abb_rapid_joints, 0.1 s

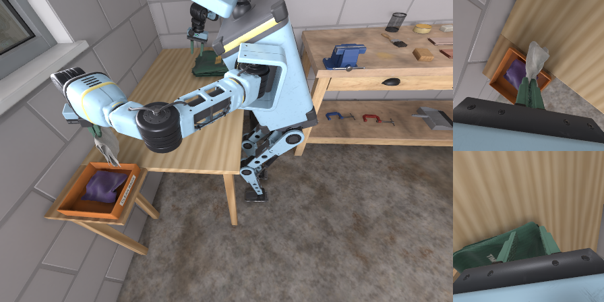R joints 142 76 -110 134 -93 82 -33, 408 -327 991, 25 1 -97, 97 1 25, 44. L joints 122 56 -86 83 -96 86 -40, 612 400 1028, 28 2 -96, -88 -39 -27, 3. Torso joints 415. Base. Camera 49 820 1481, 14 -62 -77, -99 -12 -8
T_ROB_R: MoveAbsJ [142.3,76.3,-109.7,133.9,-93.5,81.8,-33.0], vmax, fine, tool0;
T_ROB_R: g_MoveTo 44.5;
T_ROB_L: MoveAbsJ [122.4,55.7,-86.1,83.0,-96.0,85.8,-39.9], vmax, fine, tool0;
T_ROB_L: g_MoveTo 3.3;
Set_torso [415.3];
Set_base [0.0,0.0,0.0];

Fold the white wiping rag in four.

T_ROB_R: MoveAbsJ [142.3,76.3,-109.6,133.9,-93.4,81.8,-33.0], vmax, fine, tool0;
T_ROB_R: g_MoveTo 45.0;
T_ROB_L: MoveAbsJ [122.2,54.9,-85.6,88.6,-95.5,88.2,-25.8], vmax, fine, tool0;
T_ROB_L: g_MoveTo 0.0;
Set_base [0.0,0.1,0.0];
